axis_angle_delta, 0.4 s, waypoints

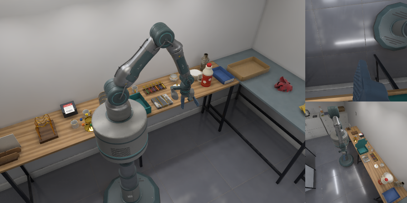R 170 -436 1129, 0 0 -100, 0 100 0, 90. Base. Camera -1004 -148 2283, 73 -4 -68, -7 -100 -1

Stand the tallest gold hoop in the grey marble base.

rotation: -0.51 -0.85 0.13 0.1
base: -2.0 5.0 0.0
